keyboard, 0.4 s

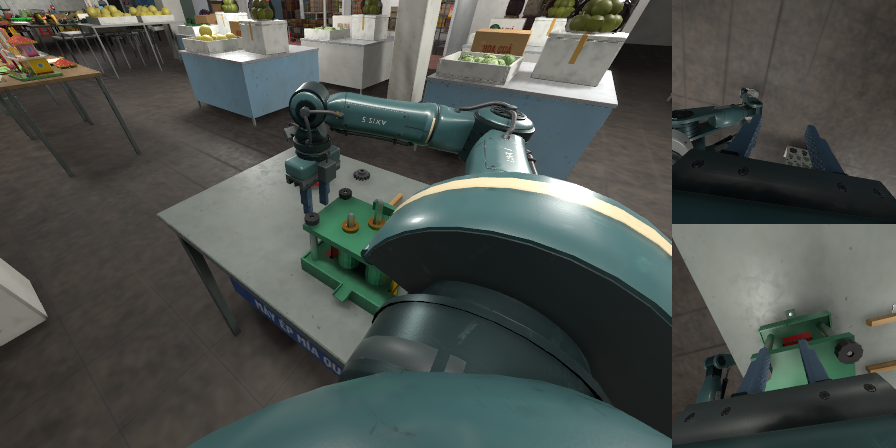R -44 344 457, 0 100 0, 63 0 78, 41. L -441 232 -237, 0 100 -1, -82 0 57, 60. Base. Head -54 41. Camera 1309, 0 66 75, 100 0 0

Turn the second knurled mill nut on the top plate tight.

R> d28 f1 s20 x1
